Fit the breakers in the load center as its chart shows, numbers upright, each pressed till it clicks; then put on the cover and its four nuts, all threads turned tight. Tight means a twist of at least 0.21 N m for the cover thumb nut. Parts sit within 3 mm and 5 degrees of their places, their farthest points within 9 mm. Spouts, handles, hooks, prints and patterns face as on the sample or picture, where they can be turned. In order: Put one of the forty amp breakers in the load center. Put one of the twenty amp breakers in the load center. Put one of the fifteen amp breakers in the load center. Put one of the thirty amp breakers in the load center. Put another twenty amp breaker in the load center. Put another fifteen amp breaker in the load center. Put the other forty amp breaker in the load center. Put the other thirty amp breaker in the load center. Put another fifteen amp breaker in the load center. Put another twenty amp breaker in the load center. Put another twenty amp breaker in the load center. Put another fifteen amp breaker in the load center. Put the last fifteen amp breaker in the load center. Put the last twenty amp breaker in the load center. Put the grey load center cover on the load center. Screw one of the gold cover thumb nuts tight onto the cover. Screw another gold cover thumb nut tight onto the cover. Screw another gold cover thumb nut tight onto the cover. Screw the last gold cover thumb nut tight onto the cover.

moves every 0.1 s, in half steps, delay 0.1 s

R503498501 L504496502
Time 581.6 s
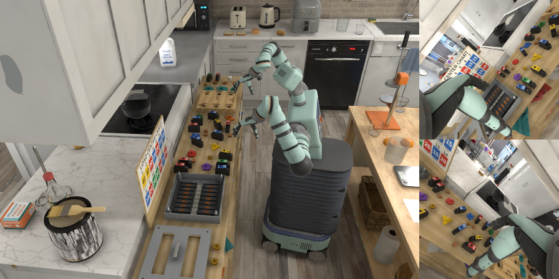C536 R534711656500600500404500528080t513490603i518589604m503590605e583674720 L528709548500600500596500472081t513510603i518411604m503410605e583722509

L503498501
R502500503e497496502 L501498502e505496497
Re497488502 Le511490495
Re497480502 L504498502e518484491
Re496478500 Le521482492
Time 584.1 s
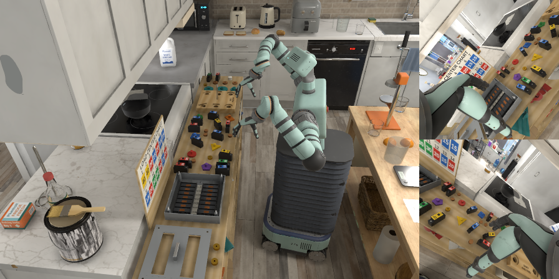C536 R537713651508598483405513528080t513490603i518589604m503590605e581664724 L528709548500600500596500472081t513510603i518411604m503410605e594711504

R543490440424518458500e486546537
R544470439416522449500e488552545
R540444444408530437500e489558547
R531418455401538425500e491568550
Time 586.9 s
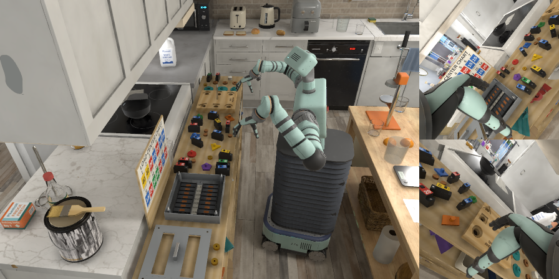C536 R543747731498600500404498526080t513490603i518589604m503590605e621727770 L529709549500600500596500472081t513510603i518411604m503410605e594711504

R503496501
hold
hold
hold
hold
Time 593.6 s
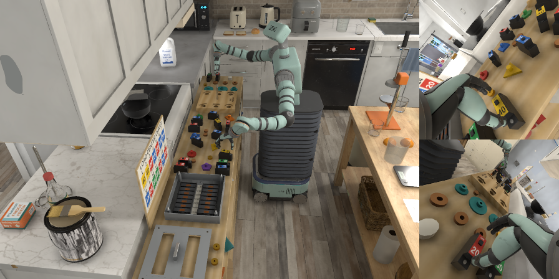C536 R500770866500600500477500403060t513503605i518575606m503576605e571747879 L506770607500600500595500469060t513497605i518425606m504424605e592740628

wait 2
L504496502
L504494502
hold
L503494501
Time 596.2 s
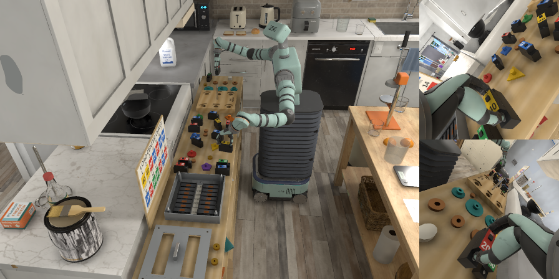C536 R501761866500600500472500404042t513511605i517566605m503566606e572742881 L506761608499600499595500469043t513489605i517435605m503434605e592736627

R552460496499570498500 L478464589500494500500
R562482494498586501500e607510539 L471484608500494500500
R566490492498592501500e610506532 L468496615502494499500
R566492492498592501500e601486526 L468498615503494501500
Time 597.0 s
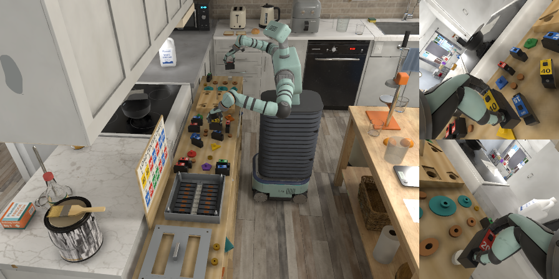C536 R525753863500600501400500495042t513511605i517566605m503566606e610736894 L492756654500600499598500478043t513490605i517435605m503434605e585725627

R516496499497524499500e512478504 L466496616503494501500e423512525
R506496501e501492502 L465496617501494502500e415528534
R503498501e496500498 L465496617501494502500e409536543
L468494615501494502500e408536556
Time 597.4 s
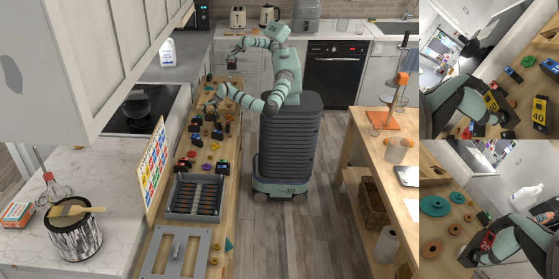C536 R528753863499600499401499511042t513511605i517566605m503566606e614732895 L484756680500600499599500484043t513490605i517435605m503434605e569726632

Rt500522496m500492498 L470494614501494502500
L472496605501494502500
L478496582501496502500
L486496556501498502500
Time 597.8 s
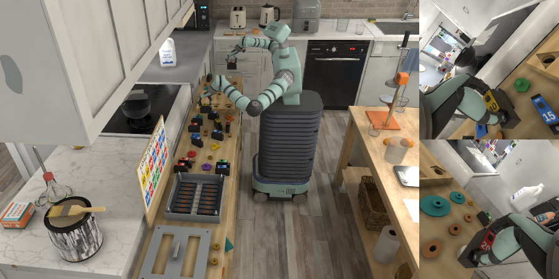C536 R528753863500600499401500510042t513511605i517566605m503566606e614732895 L477756704500600499599500488043t513490605i517435605m503434605e550732645

L495496529
hold
hold
hold
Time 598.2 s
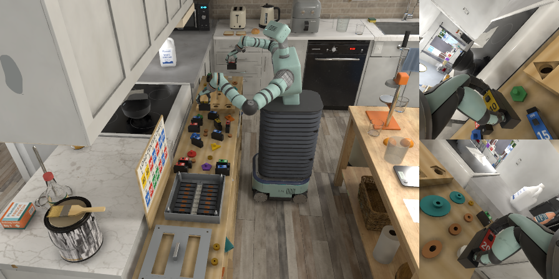C536 R528753863500600499401500510042t513511605i517566605m503566606e614732895 L476756709500600500599500489043t513490605i517435605m503434605e544733651

L502496499
Lt500478496
L501498497
hold
hold
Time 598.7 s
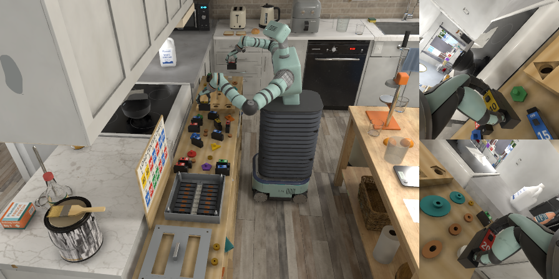C536 R528753863500600499401500510042t513511605i517566605m503566606e614732895 L475756709500600500599500489043t513490605i517435605m503434605e544733651

hold
B500501500
B500505500
B500511500
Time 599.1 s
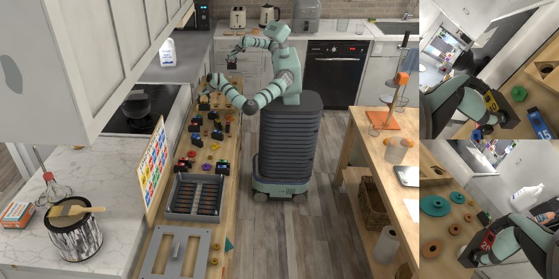C536 R528753863500600499401500510042t513511605i517566605m503566606e614732895 L475756709499600500599500489043t512490605i517435605m503434605e544733651

B500517499
B500523499
B500528500
B500533500
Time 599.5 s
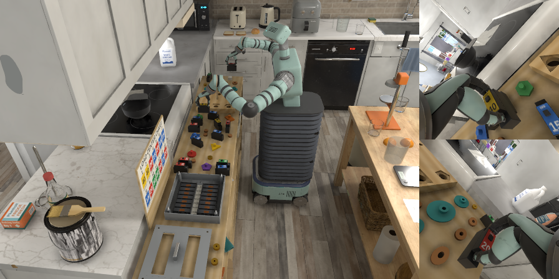C536 R528753854500600499401500511042t513511605i517566605m503566606e613731888 L474756701499600500599500489043t512490605i517435605m503434605e543733643

B500538499
B500543498
B500548499
B500552499
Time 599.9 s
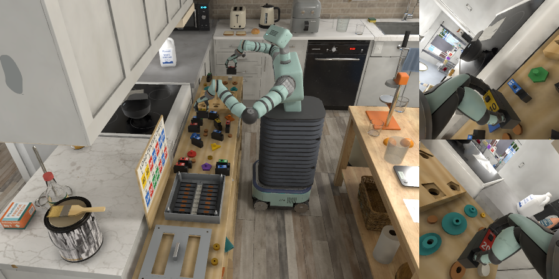C536 R526753837500600499401500511042t513511605i517566605m503566606e612732871 L472756684499600499599500488043t512490605i517435605m503434605e541733627

B500555499
B500559498
B500562498
B500565499
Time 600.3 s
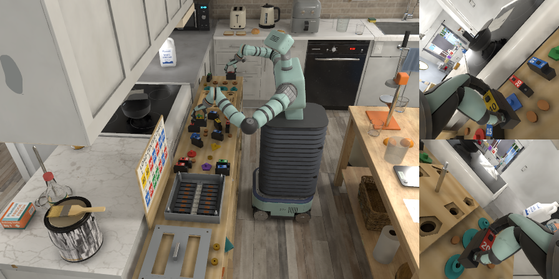C536 R524753812500600499401500511042t513511605i517566605m503566606e610732847 L470756659499600500599500488043t512490605i517435605m503434605e538733603

B500567499
B500569498
B500570498
B500572498
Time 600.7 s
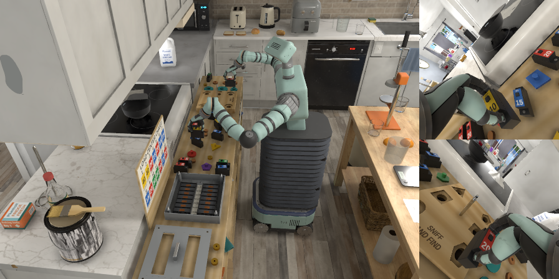C536 R521753782500600499401500512042t513511605i517566605m503566606e608732817 L466756629500600500599500488043t512490605i517435605m503434605e535733574

B500572498
B500571498
B500571499
B499571499
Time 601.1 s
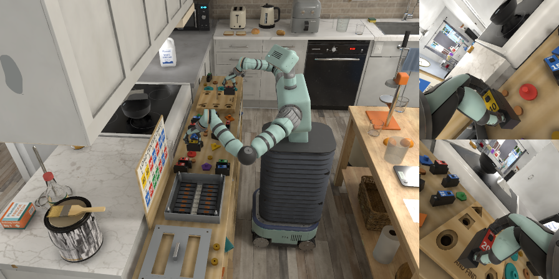C536 R518753751500600499401500512042t513511605i517566605m503566606e605732785 L462756598499600500599500487043t512490605i517435605m503434605e530733542

B499569498
B500567498
B500565498
B500562498
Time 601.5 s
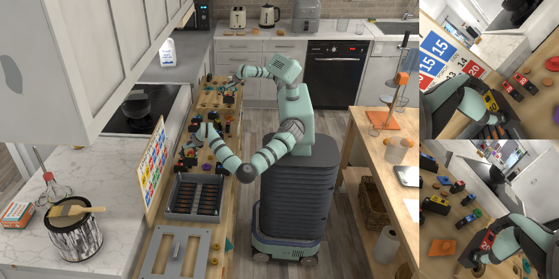C536 R515753720499600499401500513042t513511605i517566605m503566606e602732754 L458756568499600500599501486043t512490605i517435605m503434605e526733512

Rm501491497 B500559499
B500556499
B500552499
B500548499
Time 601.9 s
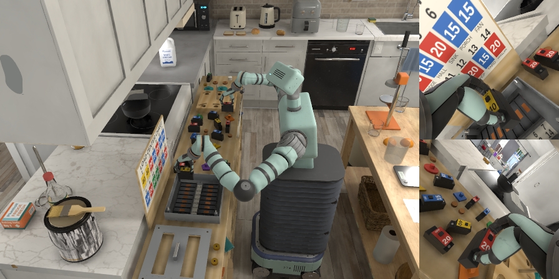C536 R513753698500600499401500513042t513511605i517566605m504566605e599732728 L455756545500600500599500486043t512490605i517435605m503434605e522733485

B500543499
B500538499
B500533499
B500528499
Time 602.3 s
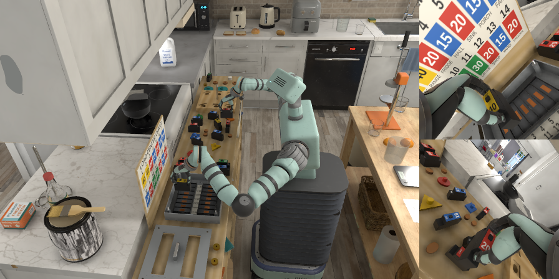C536 R510753676500600499401500514042t513511605i517566605m504566605e597732708 L452756524500600500599500486043t512490605i517435605m503434605e520733466

B500522499
B500517500
B500512500
hold
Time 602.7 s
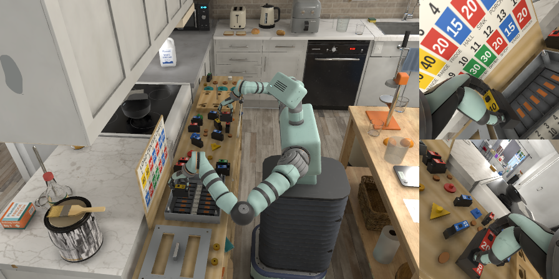C536 R509753667500600499401500514042t513511605i517566605m504566605e596732698 L451756515500600500599500486043t512490605i517435605m503434605e518733456

Lt502478496
hold
hold
hold
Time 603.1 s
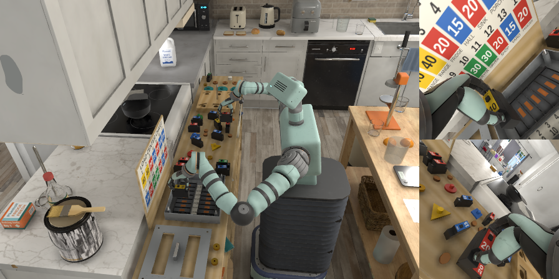C536 R509753667500600499401500514042t513511605i517566605m504566605e596732697 L451756515499600500599500486043t513490605i517435605m503434605e518733455

hold
L502498485498500501500
L502498477497498499500
L501502476497498499500
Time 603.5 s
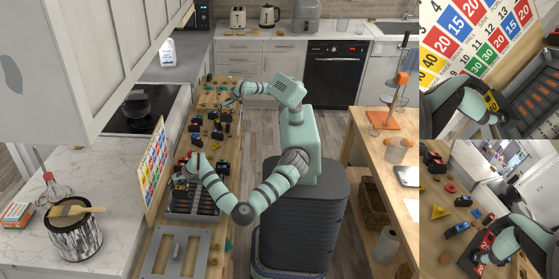C536 R509753667500600499401500514042t513511605i517566605m504566605e596732697 L451756513499600499599501486043t513490605i517435605m503434605e518733454

L501506478496500500500
L501502487
hold
hold
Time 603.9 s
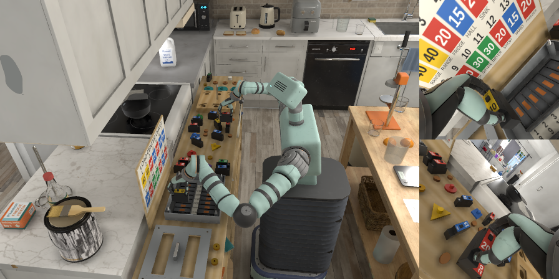C536 R509753667500600499401500514042t513511605i517566605m504566605e596732697 L451757510500600497599500486043t513490605i517435605m503434605e520733452

L503510501
L503526501
L503540501
L503548501
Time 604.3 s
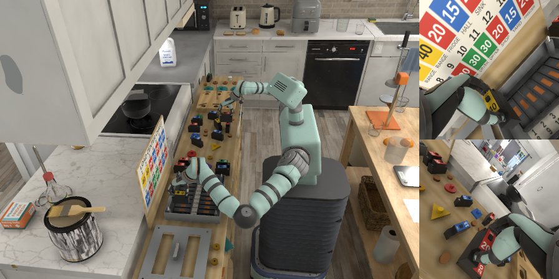C536 R509753667500600499401500514042t513511605i517566605m504566605e596732697 L451760510500600497599500486043t513490605i517435605m503434605e521735452

L502544499
L502534499
L502520499
L502508499
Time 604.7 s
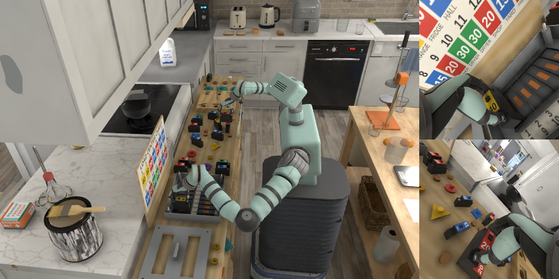C536 R509753667500600499401500514042t513511605i517566605m504566605e596732697 L451770510500600497599500486043t513490605i517435605m503434605e522740452

L503500501
hold
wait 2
L502498499
L502502499
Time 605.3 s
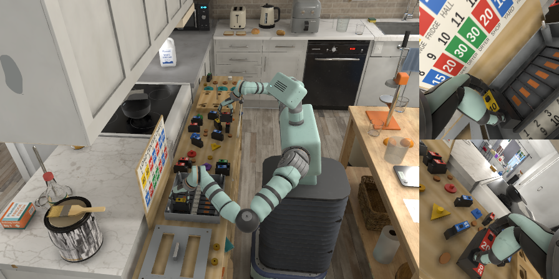C536 R509753667500600499401500514042t513511605i517566605m504566605e596732697 L451772510500600497599500486043t513490605i517435605m503434605e522741453

L502506499
L502510499
L503514498
L503518498
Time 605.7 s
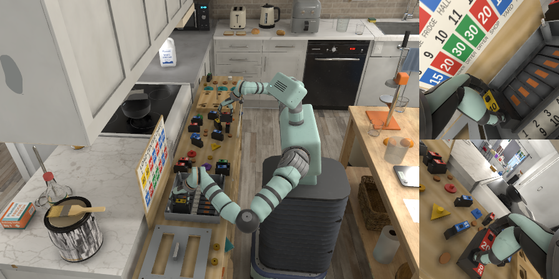C536 R509753667500600499401500514042t513511605i517566605m504566605e596732697 L451774510500600497599500486043t513490605i517435605m503434605e523742453

L503520498
L502524499499500498500
L502524499
hold
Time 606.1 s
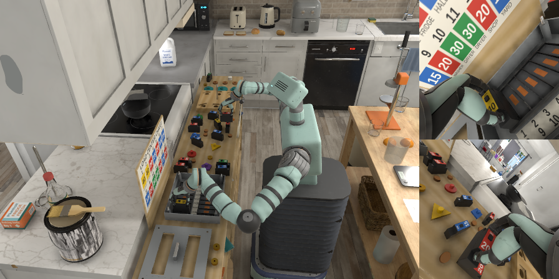C536 R510753668499600499401499514042t513511605i517566605m504566605e596732697 L451775511499600496599501486043t512489604i517435605m503434605e523743453

hold
R493496474 L502514496t501484498i500511499m500506499
R486496445 L503504498t500494500i500504500m500502500
R481496413t502522496e440456502 L503500498t500501500i500499500m500499500
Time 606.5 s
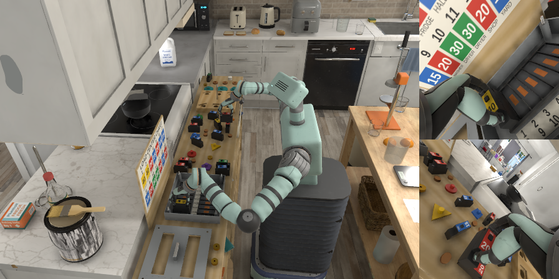C536 R509753666500600499401500514042t513511605i517566605m504566605e594730697 L451775511499600496599500486043t512490604i517435605m503434605e523743453

R480496390e411468497 L502496496t500501500i500499500m500499500
R479496381501498502500e385496487 L503486498t500501500i500498500m500498500
R479496376e362522469 L503470498t500502500i500498500m500497500
R478498375500498500500e351526452 L503454498t500505500i500494500m500494500
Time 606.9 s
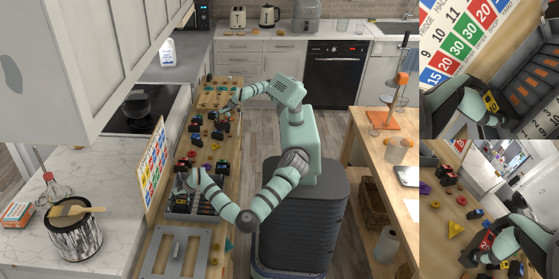C536 R504754644500600500401500514042t513511605i517566605m504566605e576724696 L451774510500600496599500486047t512492604i517433605m503433605e522742453

R476498376e355518435 L504446500503500501500t500506500i500492500m500493500
R476498376e367506423 L502458499506500498500t501504500i501494500m501494500
R478498375501498502500e377494410 L501474497507500500500
R479498376e392490400 L503488498
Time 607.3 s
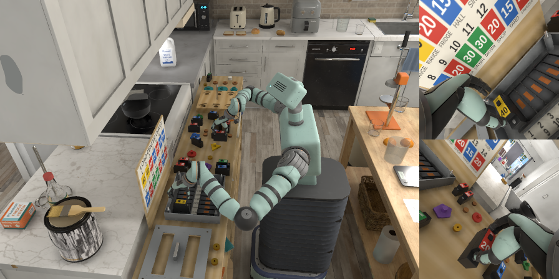C536 R499754616500600501401500513042t513511605i517566605m504566605e544727682 L451765510500600498599500486059t512497604i517425605m503426605e521737452

R477498377e407488393
R478498379e421490389
R478500379e436492387
R476498380500498500500e448496384
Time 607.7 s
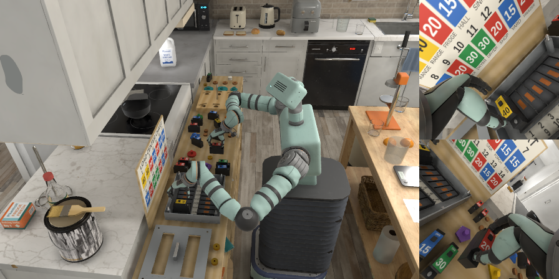C536 R493755589500600503401499512042t513511605i517566605m504566605e523723658 L451764510500600500599500486060t513497604i518425605m504424605e522737452

R476498380e461502382
R478500382e474508384
R479500388e486512391
R486506414e494518416
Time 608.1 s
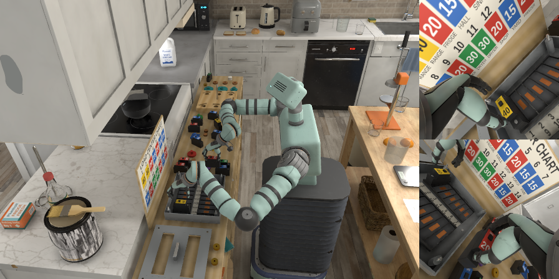C536 R487755562500600505401499512042t513511605i517566605m504566605e513721631 L451764510499600500599501486060t513497604i518425605m504424605e522737452

R491510444e501522445
R496506474
hold
hold
